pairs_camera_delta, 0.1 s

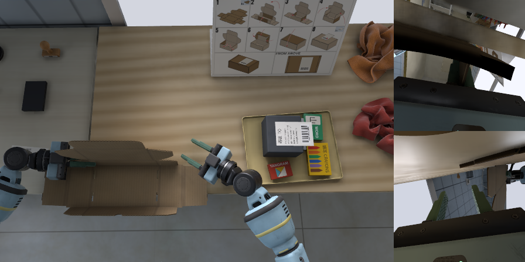R -21 59 998, -81 -43 41, -53 83 -18, 48. L -329 98 992, 98 6 20, 0 -95 32, 2. Base. Camera 1023, 0 -27 -96

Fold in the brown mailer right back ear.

R: position x=-25 y=+2 z=+2 rotation rx=-0.5 ry=-3.2 rz=-0.2 grip=+9 | L: position x=+0 y=+0 z=+2 rotation rx=+0.2 ry=+0.0 rz=-0.1 grip=-2 | base forward=+0 left=+0 turn_left=+0.0
